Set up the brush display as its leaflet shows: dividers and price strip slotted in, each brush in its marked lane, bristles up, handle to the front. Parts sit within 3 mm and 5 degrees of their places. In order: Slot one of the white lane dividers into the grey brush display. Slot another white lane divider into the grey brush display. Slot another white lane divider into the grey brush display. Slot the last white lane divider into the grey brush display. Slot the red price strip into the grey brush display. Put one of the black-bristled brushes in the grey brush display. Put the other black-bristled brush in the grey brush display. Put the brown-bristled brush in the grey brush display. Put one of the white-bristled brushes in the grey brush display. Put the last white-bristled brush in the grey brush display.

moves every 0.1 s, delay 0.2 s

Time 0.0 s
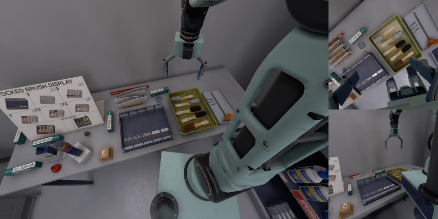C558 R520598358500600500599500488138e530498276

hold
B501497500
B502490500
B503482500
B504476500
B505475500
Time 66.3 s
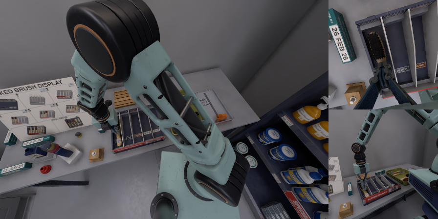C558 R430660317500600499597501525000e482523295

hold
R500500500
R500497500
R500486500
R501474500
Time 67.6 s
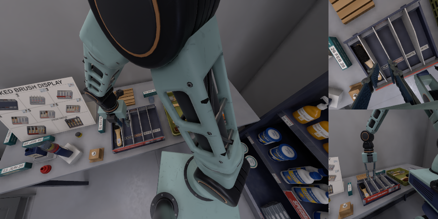C558 R448644322499600505600501496028e498508286

R540500510504518499500
R540500511503518498500
R540500510503518498500
R540501510503518498500
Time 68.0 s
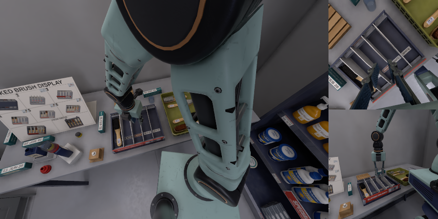C558 R466644326502599510595501470028e504505282

R540502510504518498500
R540502510504518497500
R540502510503518497500
R540502510503518497500
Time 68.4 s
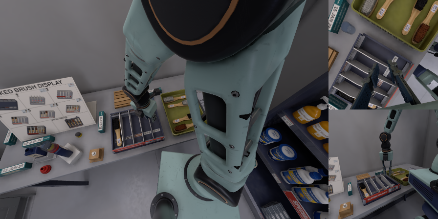C558 R483644330508599514583501445028e508503280

R540503510503518497500
R540503510503518497500
R540504510502518497500
R541505510502518496500
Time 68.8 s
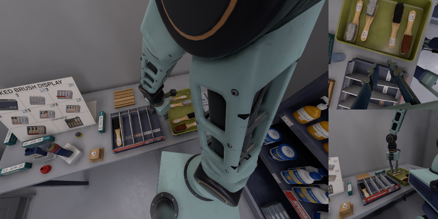C558 R501645334515598514565501424028e509503281

R541507510502518496500
R539509509502517496500
R535514508502515497500
R527518507502512497500
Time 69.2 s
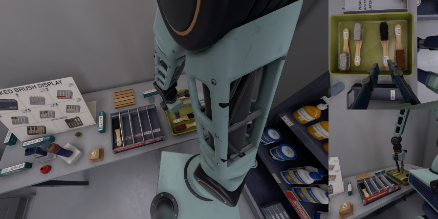C558 R519648338524597511543500410028e508505286

R516522504501507498500
R505522501500503499500
R500514500
hold
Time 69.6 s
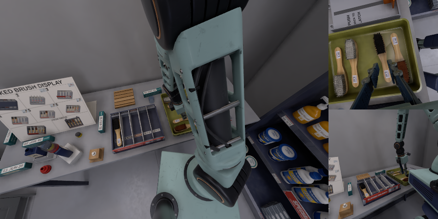C558 R526657340527596509531500405028e502511296

hold
hold
R500508499
R500515499
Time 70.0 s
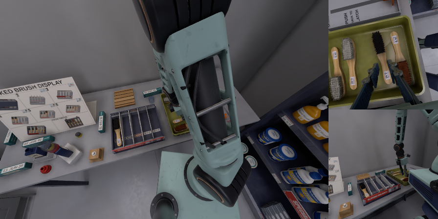C558 R526658340528596509531500405028e501512297

R501517499
R500513500
R500507499
hold
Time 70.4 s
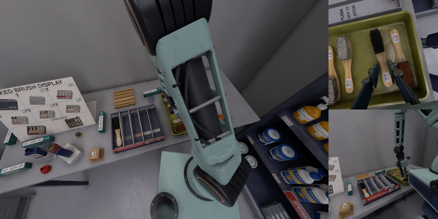C558 R526665339528596509531500405028e497516301

hold
R500500500500499500486
hold
R500500500500500500500
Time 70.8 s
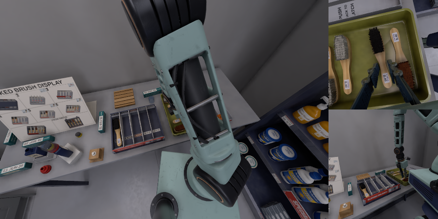C558 R526665339528596509532500405025e497517302

hold
hold
hold
R500486500
R500472500
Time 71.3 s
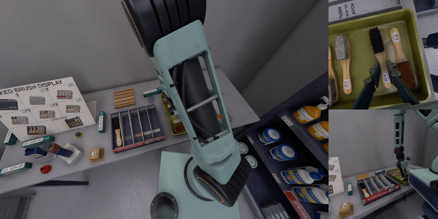C558 R526665339528596509532500405020e497517302

R497466499500499500500e523476472
R493467499500496500500e522478471
R483472496500491500500e516482472
R473480492499486500500e511487475
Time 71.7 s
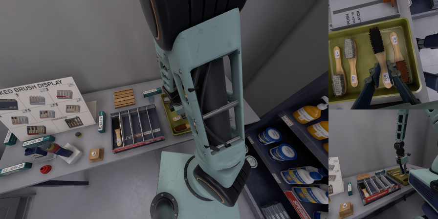C558 R525652339526596510534501406020e505507290

R467487491499483501500
R465490491499482502500
R466492490499482502500
R466494490499482501500
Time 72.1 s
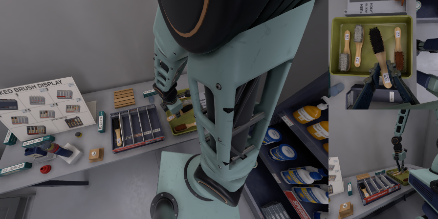C558 R512645335522596516556501417020e509503281

R465495491498482501500
R465495491498482502500
R465495491498481502500
R467496490499482501500
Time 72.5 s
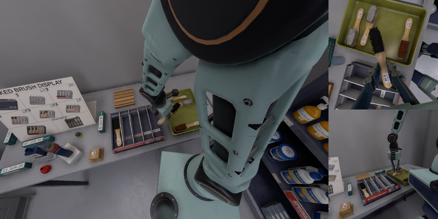C558 R496643331516597519576500435020e510501277

R466496490498482501500
R465496490498482501500
R466497490498483502500
R467498491498482502500
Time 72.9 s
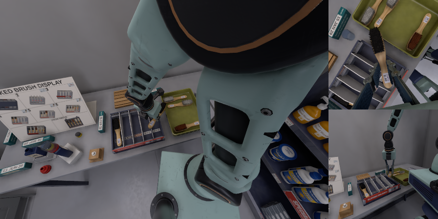C558 R481641327509597520591500459020e510501275

R466498491498482501500
R466498490498482501500
R465499490498482501500
R466499490498482501500
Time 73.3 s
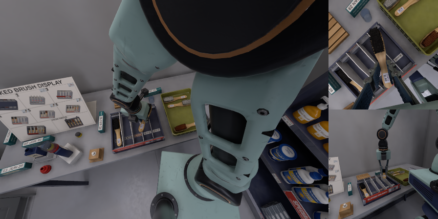C558 R467640323503598519599500484020e507502276

R466501490499482500500
R467503491499483500500
R469507491498484500500
R474511492498486501500
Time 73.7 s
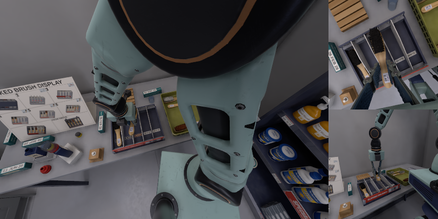C558 R452640319498598517599500511020e502504278

R483517495499491501500
R493519498500496501500
R498513499
R500504500
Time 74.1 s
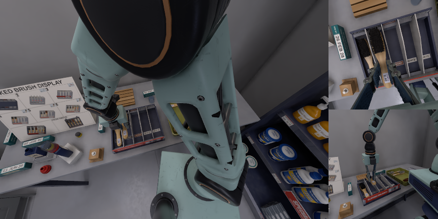C558 R444647317495599515597501526020e495509282

hold
hold
R500511500
R501521499500500499500
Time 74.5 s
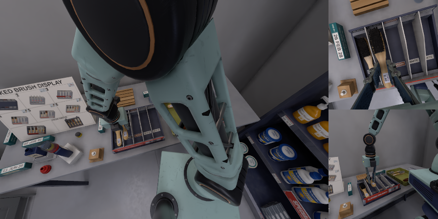C558 R444648317495599515597501526020e494509282

R501521499
R500515500
R500512500
R500512500500500500510
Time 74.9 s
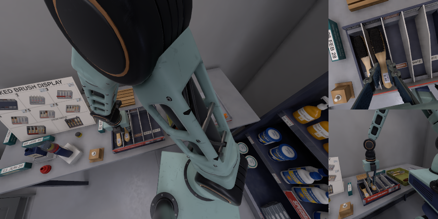C558 R444656317496599515597500526020e488513284

R500507500500500500503
R500501500500500500507
R500495500
R500491500
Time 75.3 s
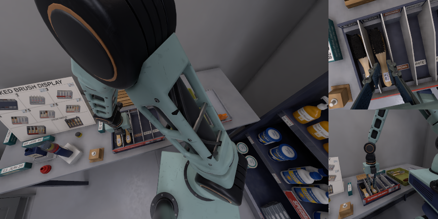C558 R444659317496599515597500526023e486515285

R500492500
hold
R500500500
hold
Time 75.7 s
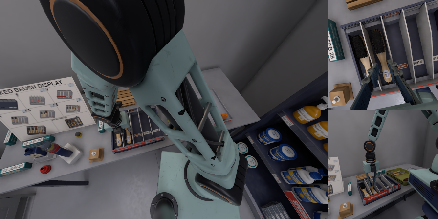C558 R444657317496599515597500526028e488513284

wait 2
R500486500
R501473501
R509471507501496500500
R518477514501490500500
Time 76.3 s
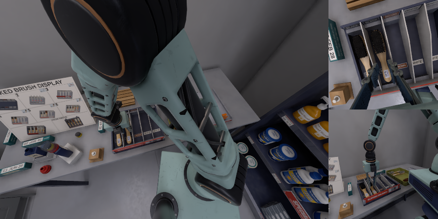C558 R444653317496599515597500526028e492510283

R528484520501485501500
R534491521501483501500
R537495521501482500500
R537498518501481500500
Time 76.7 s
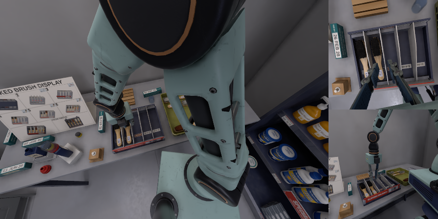C558 R453644323492598516591501542028e505505284

R539499516501480501500
R539499514501481501500
R538500513501481501500
R538501511501481501500
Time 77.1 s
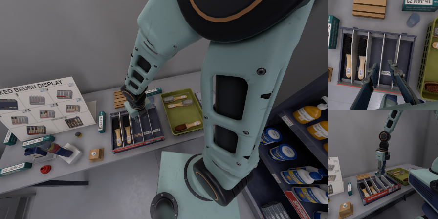C558 R470643331487598514576501566028e518502287

R540502510501481501500
R540502508501480501500
R540502506501480501500
R540502505501481501500
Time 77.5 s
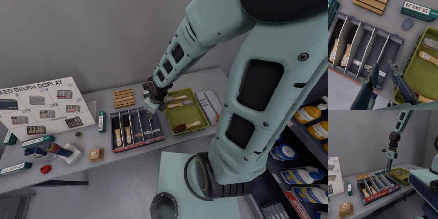C558 R487643335481598511554501584028e533502290

R541502504501481501500
R542503502501481501500
R541503500500481501500
R541504499500481501500
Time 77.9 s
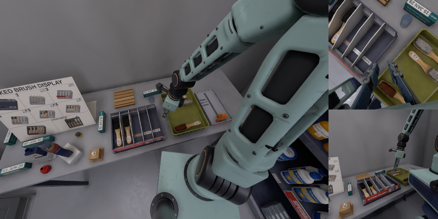C558 R504644337476597507527500596028e548503290

R542505497500481501500
R542505495500481501500
R542507492500481501500
R541509490500482501500
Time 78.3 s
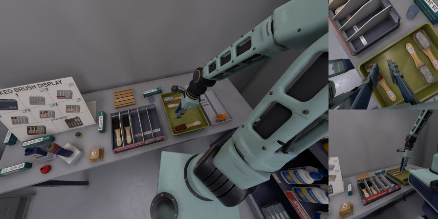C558 R522646335473596500499500600028e564507289

R537514489500484501500
R530518489500486501500
R518522493500491500500
R507523497
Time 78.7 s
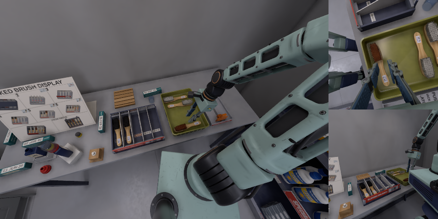C558 R538651331471595493473499596028e577513288

R501515499
hold
R500500500
hold
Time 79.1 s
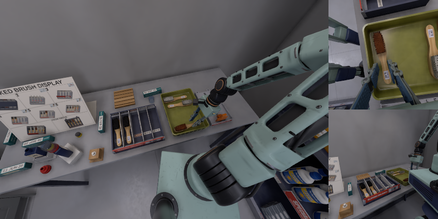C558 R542658329471595491468499595028e580517293

R500501501
R499508501499501499500
R499515501499503499500
R499516501
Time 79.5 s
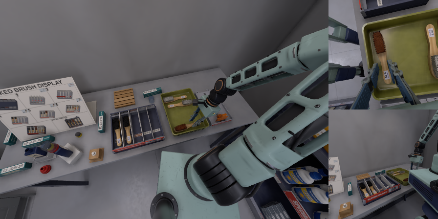C558 R542659330472596491468500595028e580518295

R500513500
R500507500
R500502500
hold
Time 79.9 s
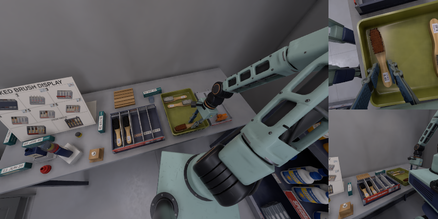C558 R541665330472596491471501596028e581521299

R500500499500500500486
hold
hold
hold
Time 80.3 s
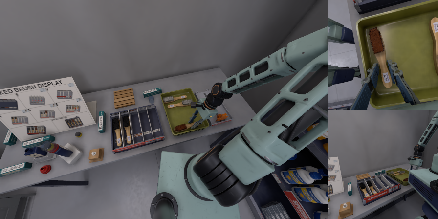C558 R541665330472596491471501596026e581521299

hold
R499500500500500500493
R500500500500500500504
R500500500
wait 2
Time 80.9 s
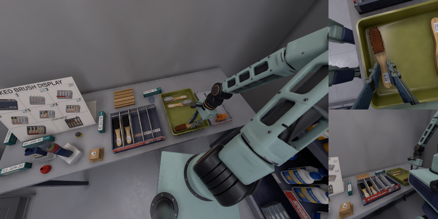C558 R541665330472596491471501596020e581521299

hold
R500485501
R499470501
R496465502500502500500
R491467505500505500500
R480474510500510500500
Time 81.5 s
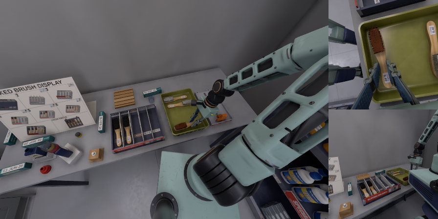C558 R541657330473596491471500596020e577515292

R469481513500516499500
R463487513500519499500
R463490511500519499500
R465492508500519499500
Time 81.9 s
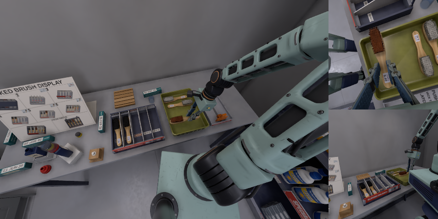C558 R531647335474596497489500599020e565508288

R464493506500519499500
R464494504500519500500
R465495502500519500500
R466496501499519499500
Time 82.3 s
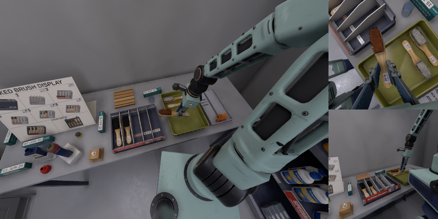C558 R515643338476597504518500598020e552504289

R465496499499519499500
R465496498499519499500
R466496496499518499500
R466497494499519499500
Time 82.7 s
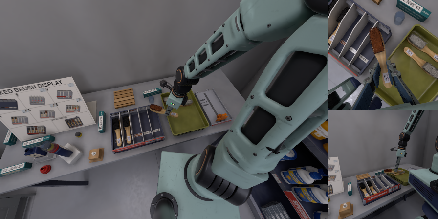C558 R500642338480598509545501589020e539501288

R466497492499519499500
R466497491499519499500
R466498490499519499500
R466499487499519500500
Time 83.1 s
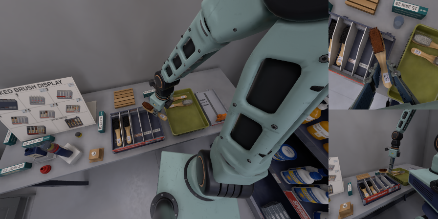C558 R485640336485598513568501573020e527501286

R467500485499519500500
R467501483499520500500
R468503481499519500500
R471506480498517500500
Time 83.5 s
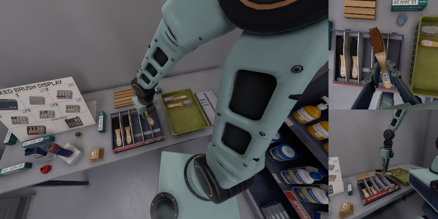C558 R471640330490598515586501550020e517502284

R475511480498515500500
R484517486499510500500
R492520493500505500500
R498513498
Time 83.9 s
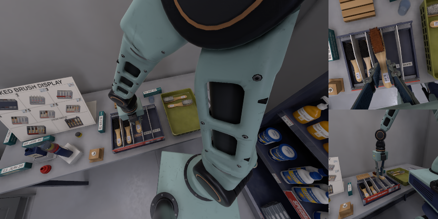C558 R459644322495599514596501528020e506505285

hold
hold
hold
R500500500
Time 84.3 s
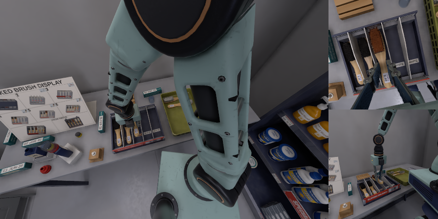C558 R458648321495599514597501526020e504506286

R500506499
R499516498500501500500
R498521498
R499518499501500499500
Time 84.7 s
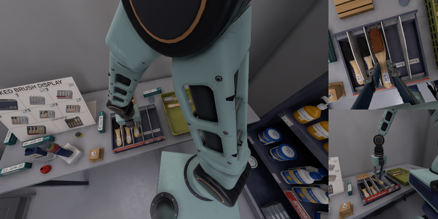C558 R458651320495599514597501525020e501508287

R500514500
R500512500
R500510500500500500510
hold
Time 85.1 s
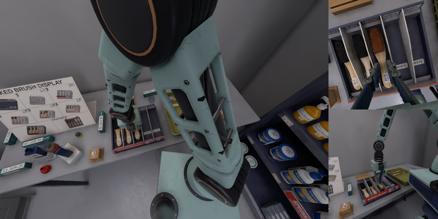C558 R457658320496599515597500525020e495511289

R500498500500500500507
R500492500
R500490500
hold
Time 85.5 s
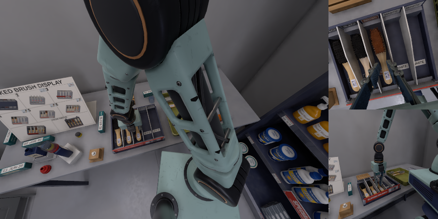C558 R457658320496599515597500525027e495511289

hold
hold
hold
hold
R500486500
